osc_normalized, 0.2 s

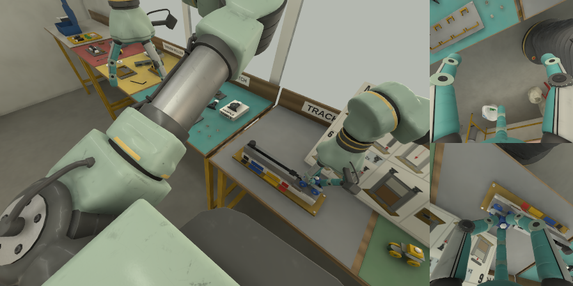R 466 -22 903, 2 3 -100, 11 99 3, 17, tips 0 -14 146, 16 9 146, -15 9 147. L 340 471 1102, 0 0 -100, 0 -100 0, 142, tips 0 82 147, 71 -41 147, -71 -41 147. Base. Camera 90 49 1325, 54 41 -73, 61 -80 0

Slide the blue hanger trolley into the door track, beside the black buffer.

[0.002, 0.008, -0.014, -0.005, 0.006, 0.000, 0.97, 0.000, 0.000, 0.000, 0.000, 0.000, 0.000, 0.000, 0.000, 0.000, 0.000, 0.000, 0.000, 0.000, 0.000, 0.000, -1.00, 0.000, 0.000, 0.000, 0.000, 0.000, 0.000, 0.000, 0.000, 0.000, 0.000, 0.000, 0.000]
